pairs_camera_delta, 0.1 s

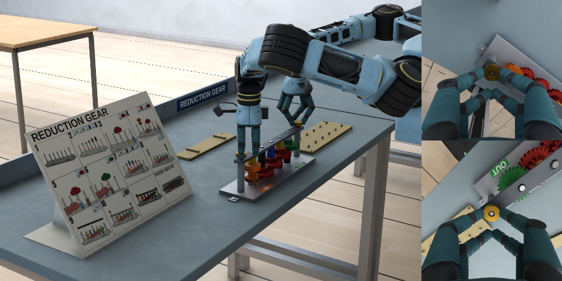R 252 -64 1984, 0 94 33, -95 11 -30, 19, tips 18 -18 130, 19 18 131, -19 7 127, -19 -6 127. L 97 30 1722, 0 94 34, 2 -34 94, 19, tips 19 18 130, 19 -17 131, -19 -6 128, -19 6 128. Base. Camera 733, 0 -94 -34

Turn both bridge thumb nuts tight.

R: position x=+12 y=-1 z=+0 rotation rx=+0.2 ry=+33.5 rz=+11.9 grip=-15 thumb thumb_x=+0 thumb_y=+8 thumb_z=-3 index index_x=+0 index_y=-15 index_z=-6 middle middle_x=+0 middle_y=-2 middle_z=-2 ring ring_x=+0 ring_y=+3 ring_z=-1 | L: position x=-3 y=+3 z=-10 rotation rx=+0.2 ry=+33.5 rz=+11.9 grip=-15 thumb thumb_x=+0 thumb_y=-9 thumb_z=-3 index index_x=+0 index_y=+14 index_z=-5 middle middle_x=+0 middle_y=+4 middle_z=-2 ring ring_x=+0 ring_y=-4 ring_z=-2 | base forward=+0 left=+0 turn_left=+0.0
